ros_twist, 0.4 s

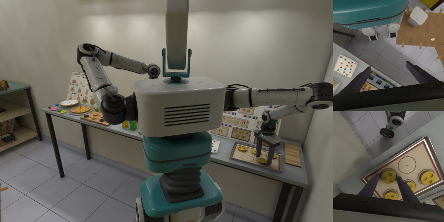R 89 -531 27, 0 -8 -100, 100 10 0, 66. L 300 40 244, 0 0 -100, 0 100 0, 128. Base. Camera -664 246 688, 89 -25 -38, -27 -96 1

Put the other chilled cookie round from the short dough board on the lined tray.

right_twist: {linear: {x: 0.097, y: 0.004, z: 0.115}, angular: {x: 0.00, y: 0.00, z: 0.00}}
right_gripper: {position: 0.066}
left_twist: {linear: {x: 0.000, y: 0.000, z: 0.000}, angular: {x: 0.00, y: 0.00, z: 0.00}}
left_gripper: {position: 0.128}
cmd_vel: {linear: {x: 0.000, y: 0.000}, angular: {z: 0.000}}
